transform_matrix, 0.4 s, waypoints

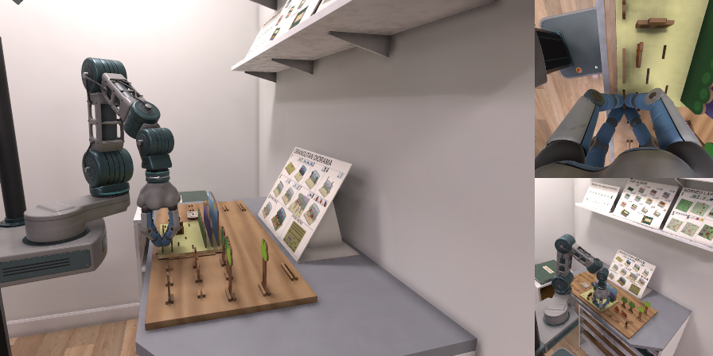R 314 -148 64, 0 -1 -100, 58 -81 1, 5, tips 0 -12 157, 13 0 156, 0 13 157, -12 0 157. Base. Camera 201 -1030 410, 42 88 -20, 90 -43 1
matrix: 0.813 0.582 0.005 0.314 0.582 -0.813 -0.006 -0.148 0.001 0.007 -1.000 0.064; gripper: 0.005; thumb: 0.000 -0.012 0.157; index: 0.013 0.000 0.156; middle: 0.000 0.013 0.157; ring: -0.012 0.000 0.157
base: 0.000 0.000 0.000

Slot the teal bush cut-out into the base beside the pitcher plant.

matrix: 0.813 0.582 0.005 0.314 0.582 -0.813 -0.006 -0.148 0.001 0.008 -1.000 0.054; gripper: 0.000; thumb: 0.000 -0.001 0.151; index: -0.001 0.000 0.148; middle: 0.000 -0.004 0.147; ring: 0.005 0.000 0.147
